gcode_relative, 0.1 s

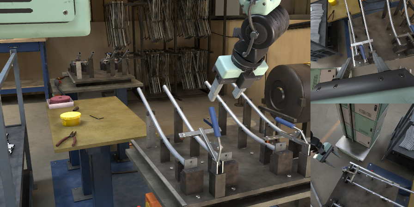R 666 251 962, -5 64 -77, 100 8 0, 60. Camera 292 -483 1158, 24 94 -26, 97 -26 -2

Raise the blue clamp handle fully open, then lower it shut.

G4 P0
